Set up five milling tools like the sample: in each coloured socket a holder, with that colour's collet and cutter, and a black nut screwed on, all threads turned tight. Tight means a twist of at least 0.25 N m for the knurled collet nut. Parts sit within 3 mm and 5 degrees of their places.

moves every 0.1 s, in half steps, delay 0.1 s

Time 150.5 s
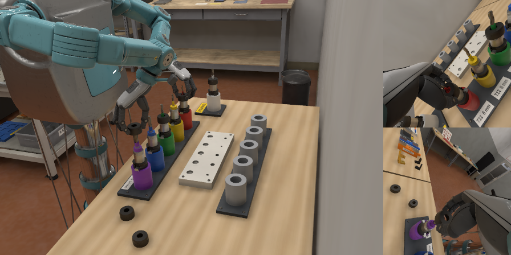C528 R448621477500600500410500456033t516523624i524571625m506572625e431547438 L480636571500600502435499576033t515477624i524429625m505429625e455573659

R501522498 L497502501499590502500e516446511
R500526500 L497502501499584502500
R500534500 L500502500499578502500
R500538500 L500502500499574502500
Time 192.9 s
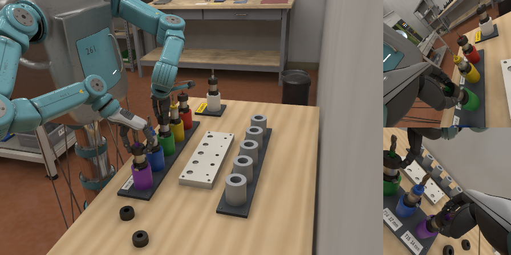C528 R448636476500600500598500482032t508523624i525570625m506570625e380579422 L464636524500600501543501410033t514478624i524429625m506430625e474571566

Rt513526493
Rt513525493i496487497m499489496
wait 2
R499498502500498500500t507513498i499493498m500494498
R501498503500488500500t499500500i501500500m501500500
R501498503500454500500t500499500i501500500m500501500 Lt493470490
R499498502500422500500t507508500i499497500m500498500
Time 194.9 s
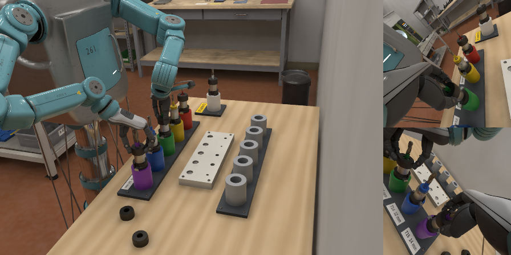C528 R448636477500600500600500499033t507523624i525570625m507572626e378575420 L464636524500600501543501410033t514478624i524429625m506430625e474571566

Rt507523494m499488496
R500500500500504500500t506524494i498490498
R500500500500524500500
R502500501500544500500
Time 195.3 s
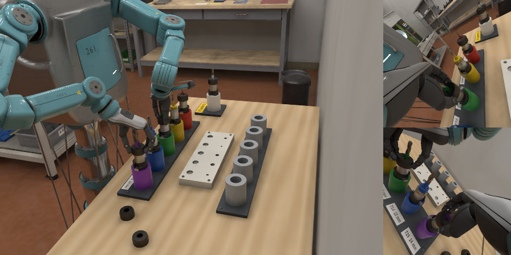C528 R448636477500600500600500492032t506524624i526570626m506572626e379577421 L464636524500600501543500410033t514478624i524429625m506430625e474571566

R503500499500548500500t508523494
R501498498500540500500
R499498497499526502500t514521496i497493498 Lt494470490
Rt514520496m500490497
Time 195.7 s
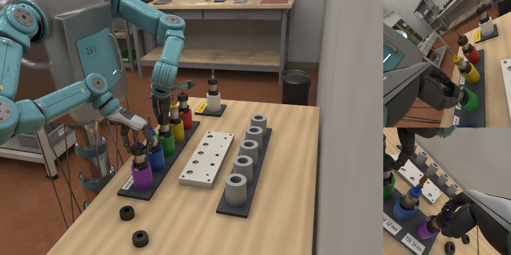C528 R448636476500600500594500466031t503525623i526569626m506571625e382584425 L464636524500600501543501410033t514478624i524429625m506430625e474571566

hold
Rt513519496i497491498
R501498506500500500500
R501500506500504500500
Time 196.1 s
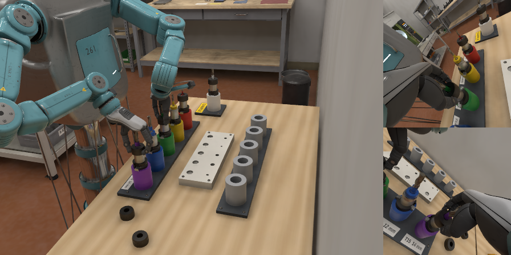C528 R448636476500600500594500465031t505524624i525570626m507570625e382584425 L464636524500600501543501410033t514478624i524429625m506430625e475571566

R501500506500522500500
R501500506500542500500t513520495i497490497e529536528
R501500506500548500500
R501500506502542501500t514519496i498489497m499495498
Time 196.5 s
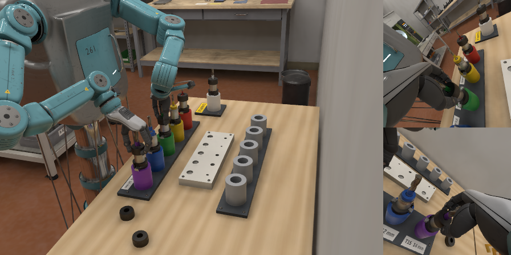C528 R448636476500600499585500447029t505526623i524571626m507568624e386589429 L464636524500600501543501410033t514478624i524429625m506430625e475571566

R502498508502524501500
R503498509t515520495i498488497m499494498
R505498511501502498500
Rt516518496i497487497m500496499
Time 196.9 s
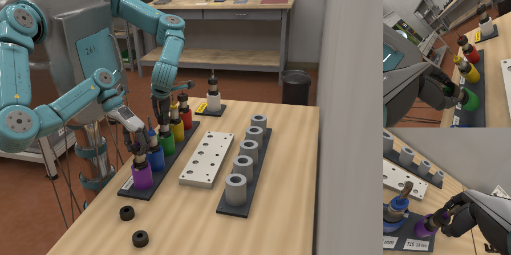C528 R448636475500600500576500435026t505528623i525571625m506566624e388592431 L464636524500600501543501410033t514477624i524429625m506430625e475571566

hold
Rt512513498i498490498m500498499
R506498509500496500500t504504500i499497500m500499500
R506500509500486500500t500499500i500501500m500501500 Lt495471490i498516495m501511496
R504500508502452501500t501499500i500501500m500501500
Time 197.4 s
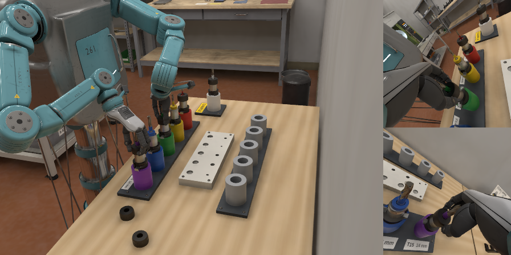C528 R448636476500600499577499436027t503527623i525571626m505567624e387591431 L464636524500600501543501410033t514477624i524429625m506430625e474571566

R503500507503420499500t512503501i499497500m501501501
R501500506503428499500t513511500i499494499m501497500
R499498504501456498500t511518497i499491498m501494498
R501500506501480498500t506522494i499489497m500491497
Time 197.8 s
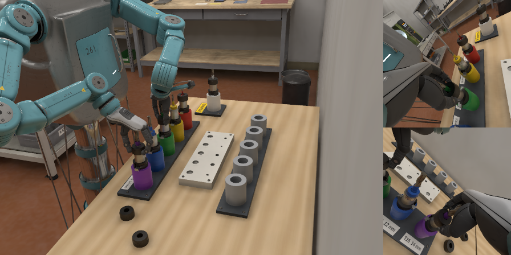C528 R448636476500600499598500478032t510524625i524573626m506569625e380580423 L464636524500600501543501410033t515478624i525429625m506430625e474571566

R502500508502496501500t503523494i499488497
R502500508502520501500t502524493i498487497m500491497e518516510
R502500508503542499500t502524493
R503500507501548498500
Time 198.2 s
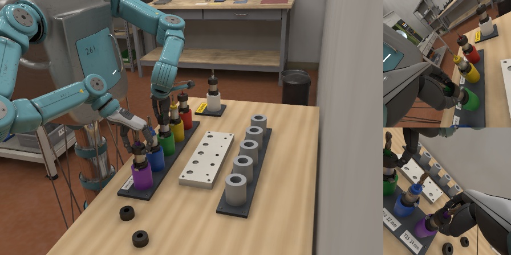C528 R448636476500600500594500467030t506526624i525572626m506569625e382583424 L464636524500600501543501410033t515478624i525429625m506430624e474571566

R501500506500540500500t506523494m500490497
R501498503500524500500t509522495
Rt510521495i499490498
R501498503500504500500t510520495
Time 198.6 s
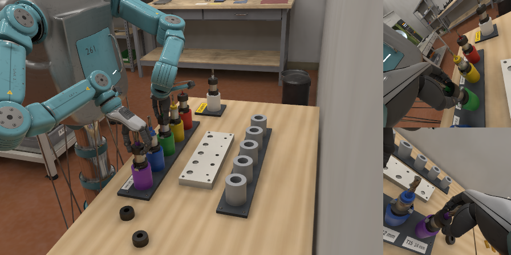C528 R448636476500600500586500450028t503527623i525571625m506569625e385588428 L464636524500600501543501410033t515478624i525429625m506430625e474571566

Rt510518496i499491498m500491497
hold
Rt507513498i499494499m500494498
R501498506500496500500t502504500i499498500m500498500
R502500504500486500500t500499500i500501500m500501500
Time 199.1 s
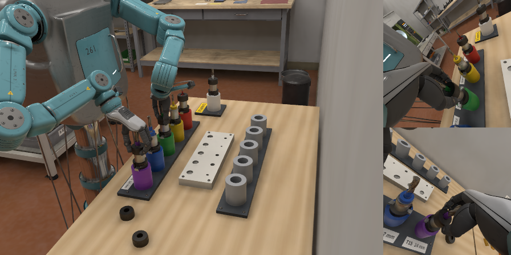C528 R448636476500600500587500450029t503526623i525572626m506569625e385588428 L464636524500600501543501410033t515478624i525429625m506430624e474571566

R502500504502450501500t500499500i500501500m500501500
R499500504502412501500t500499500i500502500m500502500
R499500502500392500500t501499500i500502500m500502500e459408450
R499500502500394500500t512504501i499496500m500499500
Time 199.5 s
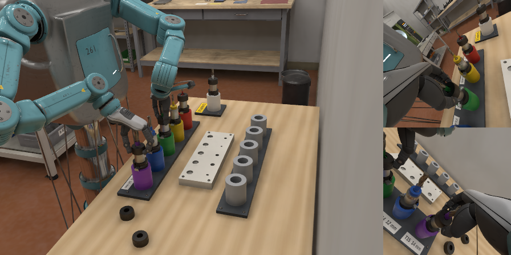C528 R448636477500600499600500492035t503523624i525573626m506573626e378575420 L464636524500600501543500410033t515478624i525429625m506430624e475571566

R502498501503422499500i499494500
R502498501503456499500t510504500i499493499m500498499 Lt496470490i497516496m501510497
R502498501503480499500t505510498i499497499m500497498
R501500503502498501500t502519495i499493498m500494497
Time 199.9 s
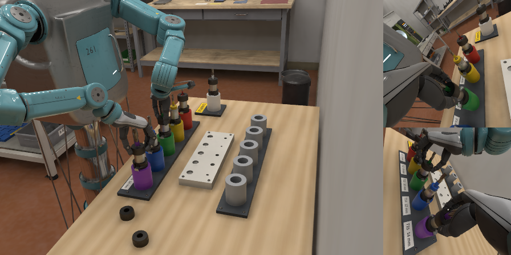C528 R448636476500600500591500541035t512522625i525572626m506572625e377567417 L464636524500600501543501410033t515477624i524429625m506430625e475571566

R499500502500524500500t502528492i498489497m500490497
R501500503500548500500t503534489i498484496m500486496
R501498503500554500500t505534489i498484496
R502498501500546500500t507533489m499485495
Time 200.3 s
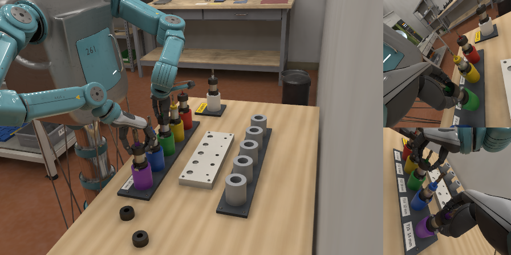C528 R448636477500600500599500516032t506526624i525571625m507573625e377572418 L464636524500600501543500410033t515477624i524429625m506430625e475571566

R503498499498528499500t509531490
Rt512528491i497488497
Rt512525493m500486496
R503498499500502500500t512524493i497489497m500487496
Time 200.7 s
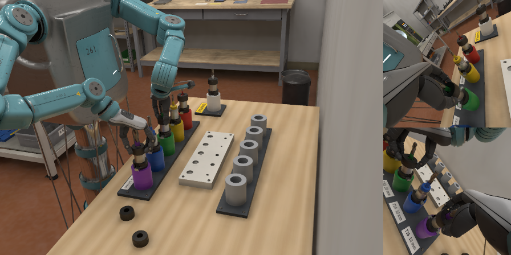C528 R448636477500600500600500505030t504526623i526570625m506572625e378574420 L464636524500600501543500409033t515477624i524429625m506430625e475571566

Rt512523494i497490497m500488496
R502498501500504500500t512522495i497490498m500489497
R502498501500518500500i497491498
R502498501500532500500t512522495
R500498500500534500500t513521495m500490497
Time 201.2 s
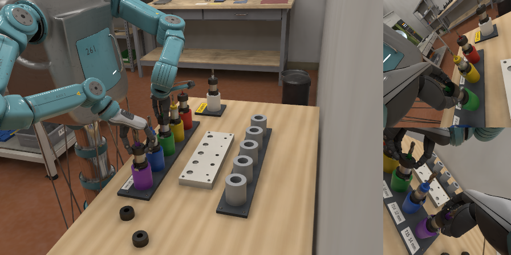C528 R448636476500600500600500494030t503526623i526571625m507571625e378577421 L464636524500600501542501409033t515477624i524429625m506430625e475571566

R501498503500530500500
R499500504500518500500t512520495m499494498
Rt513519496
hold
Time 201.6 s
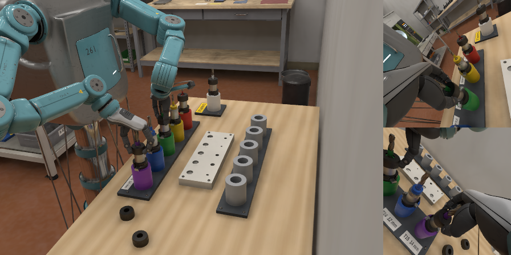C528 R448636476501600500598499480029t504527623i525571625m506569625e380580422 L464636524500600501542501409033t515477624i524429625m506430625e475571566

hold
R500500507502498501500t507509499i499495499m500498499
R500500507502486501500t499500500i500499500m500501500
R500500507500452500500t500499500i500501500e489458480
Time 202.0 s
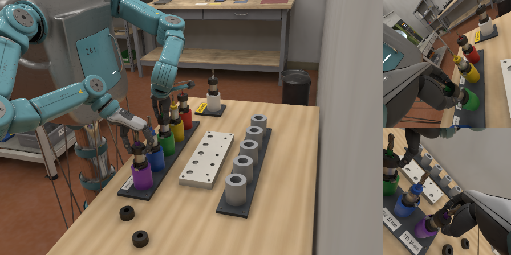C528 R448636476500600500599500488031t503525624i525572626m506570625e379579422 L464636524500600501543501409033t515477624i524429625m506430625e475571566

R500500507499422502500t511505500i498498500m501500500
R499500502500430500500t513514498i498494499m501495499
R499498502503456499500t511520496i498491498m500492498
R499498504503480499500t505526493i499488497m500490497
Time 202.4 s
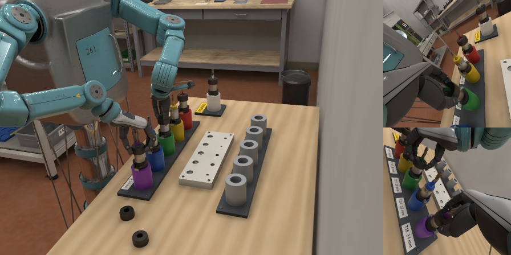C528 R448636476501600499596500529033t511524625i524573626m506570625e377569417 L464636524500600501542501409033t515477624i524429625m506430625e475571566

R501500506502498501500t503529491i499486497m500489496
R498500506502522501500t502531490i498485497m500488496
R498500506500542500500t503530490
R499500504500548500500t504528491i498486497
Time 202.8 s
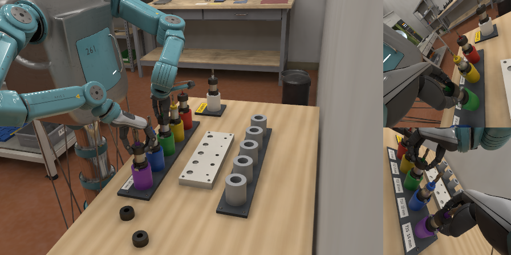C528 R448636476500600500599500517031t507526624i525572626m506570625e377571418 L464636524500600501543501409033t515477624i524429625m506430625e475571566

R501500503500542500500t506527492i498487497m500488496
R502498501500526500500t508525493i498488497m500489496
R500498500500512500500t510524494i498490497
Rt511522495i498491498m500490497
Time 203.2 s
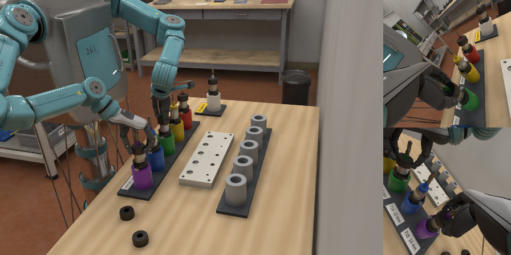C528 R448636477500600500600500498030t503526623i526571625m506570625e378576420 L464636524500600501543501409033t515477624i524429625m506430625e474571566

Rt511521495
R500498500500504500500t511520495i497491498
R500500500500518500500t511520496
R502500501500532500500t511519496i497491498m500491497
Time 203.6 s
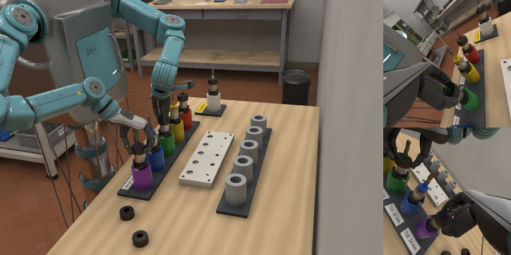C528 R448636476501600500599499490029t504527623i525571625m507569625e378577421 L464636524500600501542501409033t515477624i524429625m506430625e474571566

R499498504500534500500
R499498504500528500500
R501500506502518501500
hold
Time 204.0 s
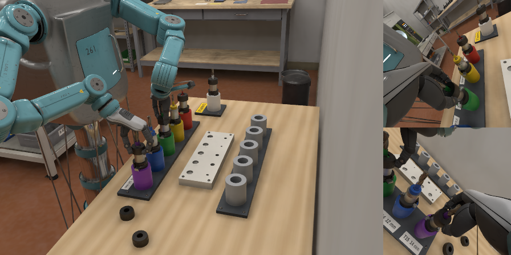C528 R448636476500600500597500474027t503528623i525571625m507568625e381581423 L464636524500600501542501409033t515477624i524429625m506430625e475571566

R500498507t512516497i498492498m499494498
hold
Rt509512498i499494499m500496499
Rt503504500i500498500m500499500
Rt500499500i500501500m501501500
Rt500498500m500501500
R500500507500500500500t501498500i500502500m501502500
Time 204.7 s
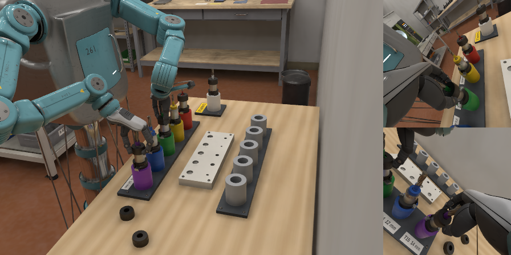C528 R448636476500600500596500473030t501526623i525573625m506570625e381581423 L464636524500600501543501409033t515477624i524429625m506430625e475571566

Rt502498500i500502500m500502500
R499500504t504493500i500505500m500506500
Rt509488501i499507500m500510500
Rt511489501i499505500m500509500
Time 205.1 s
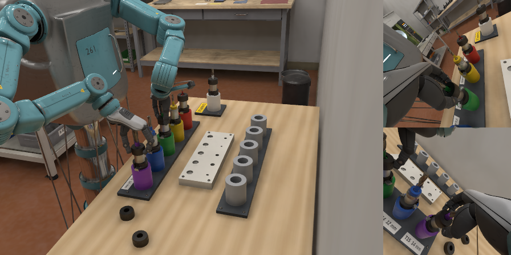C528 R448636477500600500596500473043t505519623i525577625m507576625e381582424 L464636524500600501543500409033t515477624i524429625m506430625e474571566

Rt509495501i499501500m500503500
Rt506500501m500498500
Rt503502500
hold
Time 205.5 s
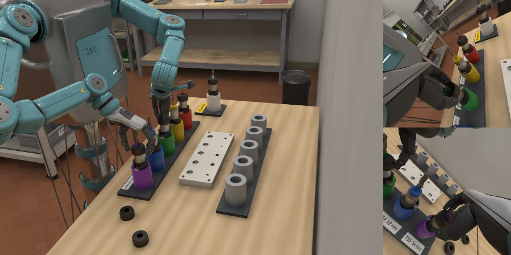C528 R448636477500600500596500473049t515515624i524579626m507579625e381582424 L464636524500600501543500409033t515477624i524429625m506430625e474571566

hold
hold
hold
R500502500
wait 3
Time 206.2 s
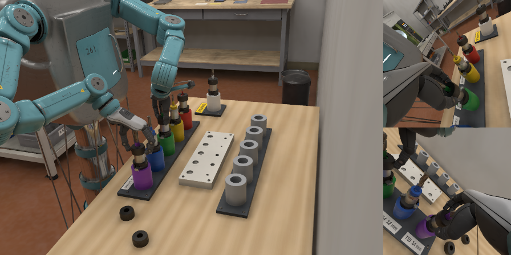C528 R448637477500600500596500473048t515515624i524579626m507578625e381582424 L464636524500600501543500409033t515477624i524429625m506430625e474571566

Rt500505500i500494500m500494500
Rt500511500i500489500m500489500
Rt500511500i500488500m500488500
Rt500509500i500494500m499500500
Rt501509498i499495499m499495498
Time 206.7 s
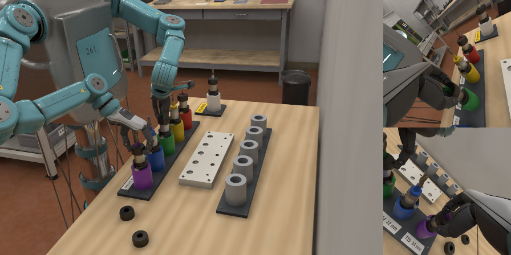C528 R448636477500600500596500473036t515522625i524571626m506572626e381582424 L464636524500600501543500409033t515477624i524429625m506430625e474571566

Rt502521494i498490497m499490496
Rt502522493i498488496m500488495
Rt502520495i498489497m500489496
Rt502522494i499487497m500487496
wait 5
R500500500500506500500
R500500500500514500500
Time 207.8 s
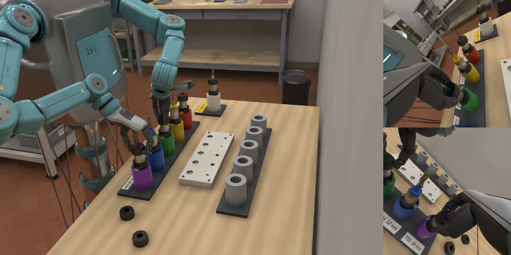C528 R448637477500600500596500472034t515522624i525570625m506571625e381582424 L464636524500600501543501409033t515477624i524429625m506430625e474571566

R500500500500520500500e516512509
R500500500500520500500t502524494i497487497
R500500500500516500500t504527492i497486496m499485495
Rt506530491i497485496m499483495
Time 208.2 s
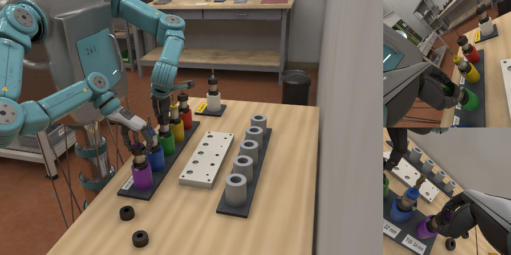C528 R448637477501600501592500460034t511522624i524569625m507572625e384585426 L464636524500600500543500409033t515477624i524429625m506430625e475571566

R499500497499504502500t508531490m499483494
Ri497485496
hold
hold
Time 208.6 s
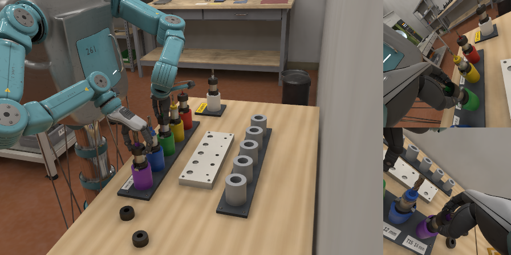C528 R448637477500600500591500459034t512522624i524569625m507572626e384585426 L464636524500600500543500409033t515477624i524429625m506430625e475571566

R498500496t509530491
hold
R497500493t509529491i498486496m499484494
hold
Rt509528492
Rm499485495
Rt508527492
